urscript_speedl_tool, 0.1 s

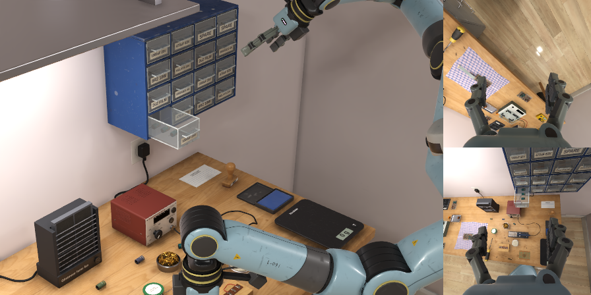R 101 637 1647, -62 73 29, 54 14 83, 104. L -13 886 911, 0 100 0, 10 0 -100, 104. Camera 1223, 1 48 87, 100 -3 0

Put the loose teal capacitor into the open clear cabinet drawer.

speedl(in_tool([-0.077, 0.014, 0.089, 0.00, 0.00, 0.00]), a=5) # right
rq_move(0) # right
speedl(in_tool([-0.004, -0.003, 0.118, 0.00, 0.00, 0.00]), a=5) # left
rq_move(0) # left
